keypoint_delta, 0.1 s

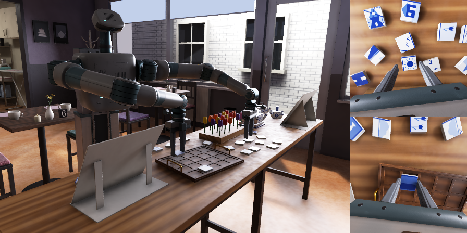R 18 488 1301, 0 100 0, 76 0 65, 51. L 465 496 1625, 0 100 0, -58 0 -82, 68. Base. Camera 1276, 0 23 97, 100 -1 0

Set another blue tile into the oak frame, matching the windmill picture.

R507509511497494486483504474 L501515497498500500500500499 B500500500
